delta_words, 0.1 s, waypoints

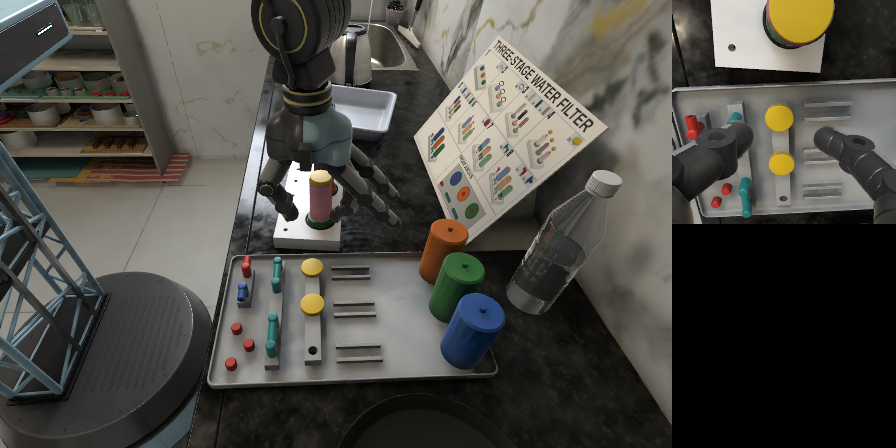R -23 382 432, 3 100 1, 100 -3 -3, 48, tips 0 -37 175, 30 124 157, 0 35 178, -30 121 160. Base. Camera 516, 2 69 72, 100 -3 0

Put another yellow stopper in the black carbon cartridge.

R left 2 down 50 near 25 cw 21 open 1t500500500i500500500m500500501r500503497 B500500500
